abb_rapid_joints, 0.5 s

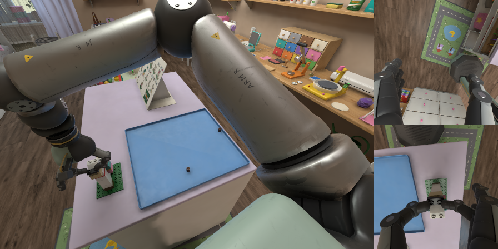R joints 119 -2 -108 90 -70 29 101, 482 77 168, 0 1 -100, 15 99 1, 19, tips 0 -19 129, 23 78 145, 0 17 130, -23 82 144. L joints -7 139 -12 100 -58 44 -159, 421 556 251, 0 0 -100, 0 -100 0, 126, tips 0 76 145, 23 -74 147, 0 -74 147, -23 -74 147. Torso joints 642. Base. Head -32 43. Camera 124 -41 594, 62 -38 -69, -52 -85 0
T_ROB_R: MoveAbsJ [119.2,-1.8,-108.5,90.1,-70.0,28.9,101.3], vmax, fine, tool0;
T_ROB_R: g_MoveTo 18.9;
T_ROB_R: Set_thumb [0.0,-19.3,129.2];
T_ROB_R: Set_index [23.0,78.2,145.2];
T_ROB_R: Set_middle [0.0,17.3,130.4];
T_ROB_R: Set_ring [-23.0,81.6,143.9];
T_ROB_L: MoveAbsJ [-7.1,138.8,-12.4,99.8,-57.8,43.7,-159.4], vmax, fine, tool0;
T_ROB_L: g_MoveTo 126.1;
T_ROB_L: Set_thumb [0.0,75.7,144.9];
T_ROB_L: Set_index [23.0,-74.1,146.5];
T_ROB_L: Set_middle [0.0,-74.1,146.5];
T_ROB_L: Set_ring [-23.0,-74.1,146.5];
Set_torso [642.4];
Set_base [0.0,0.0,0.0];
Set_head [-31.5,43.5];

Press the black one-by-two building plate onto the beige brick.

T_ROB_R: MoveAbsJ [118.6,-2.1,-108.9,89.5,-69.7,28.5,100.8], vmax, fine, tool0;
T_ROB_R: g_MoveTo 4.3;
T_ROB_R: Set_thumb [0.0,-12.8,125.8];
T_ROB_R: Set_index [23.0,77.8,145.4];
T_ROB_R: Set_middle [0.0,7.1,125.5];
T_ROB_R: Set_ring [-23.0,81.1,144.3];
T_ROB_L: MoveAbsJ [-7.2,138.8,-12.4,99.7,-57.7,43.7,-159.5], vmax, fine, tool0;
